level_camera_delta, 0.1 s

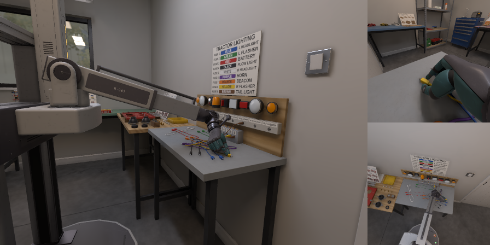R 206 278 817, 49 78 -39, -52 -9 -85, 2, tips 15 32 122, 16 63 122, 6 36 86, -9 32 78, -18 32 70. Base. Camera 1074, 0 17 99, 100 -2 0

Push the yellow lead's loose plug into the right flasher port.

R500502500500500500498t500504500i499501500m500500500r500500499l500500501 B500500500
